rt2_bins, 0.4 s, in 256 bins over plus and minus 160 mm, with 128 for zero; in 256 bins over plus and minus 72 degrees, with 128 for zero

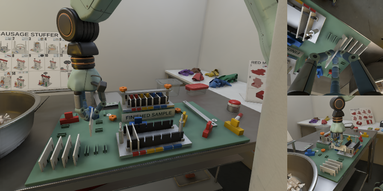R 369 266 1008, 1 0 -100, 12 99 0, 2, tips 0 -11 147, 6 5 147, -7 5 146. Base. Camera -62 267 1225, 86 -36 -35, -38 -92 2

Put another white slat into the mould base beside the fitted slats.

0 119 62 137 128 128 128 255 128 128 128 129 128 129 128 127 128 128 128 128
